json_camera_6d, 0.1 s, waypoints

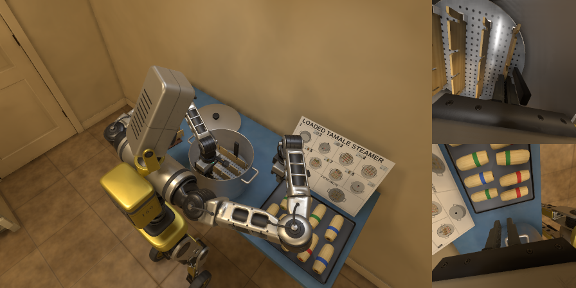R 254 133 994, 2 64 77, -66 58 -47, 14. L -31 137 1179, 2 64 77, -67 58 -47, 3. Base. Camera 1109, -2 -64 -77
{"right": {"position": [0.254, 0.133, 0.994], "rotation": [0.747, 0.506, -0.432, -0.665, 0.583, -0.467], "gripper": 0.014}, "left": {"position": [-0.031, 0.137, 1.179], "rotation": [0.746, 0.505, -0.434, -0.666, 0.583, -0.466], "gripper": 0.003}, "base": [0.000, 0.000, 0.000]}

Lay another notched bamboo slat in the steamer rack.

{"right": {"position": [0.254, 0.133, 0.994], "rotation": [0.749, 0.506, -0.428, -0.663, 0.585, -0.468], "gripper": 0.014}, "left": {"position": [-0.030, 0.149, 1.194], "rotation": [0.746, 0.505, -0.434, -0.666, 0.583, -0.465], "gripper": 0.000}, "base": [0.000, 0.000, 0.000]}
